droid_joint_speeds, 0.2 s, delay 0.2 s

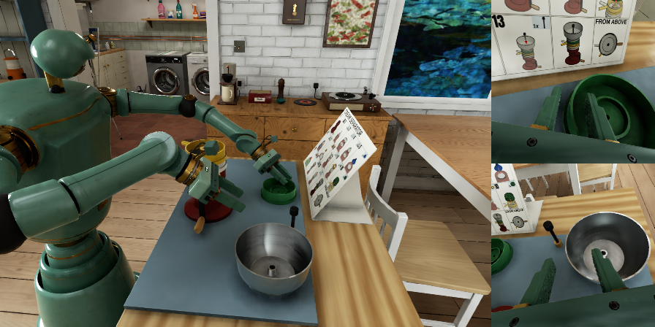R joints 105 51 -88 109 -149 71 39, 654 -209 203, 78 14 -60, 17 -99 -1, 50. L joints 97 27 -109 58 -96 14 9, 791 165 51, 75 -39 -54, -46 -89 0, 32. Torso joints 238. Base. Camera 720 -783 593, -8 89 -45, 100 9 1

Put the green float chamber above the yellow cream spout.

[0.00, 0.00, 0.00, 0.00, 0.00, 0.00, 0.00, 0.54, 0.01, 0.00, -0.01, 0.01, -0.02, 0.00, 0.03, 1.00, 0.000, 0.000, 0.000, 0.00]
